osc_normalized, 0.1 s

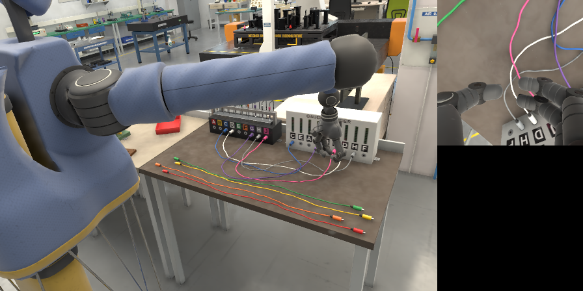R 787 -569 90, 8 -5 -100, 58 81 1, 21, tips 0 -23 158, 15 21 160, -15 21 160. Base. Camera -346 -898 779, 70 55 -47, 57 -81 -10

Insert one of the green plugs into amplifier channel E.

[-0.069, -0.072, -0.007, -0.007, -0.005, -0.112, 0.72, 0.000, 0.000, 0.000, 0.000, 0.000, 0.000, 0.000, 0.000, 0.000, 0.000, 0.000, 0.000]
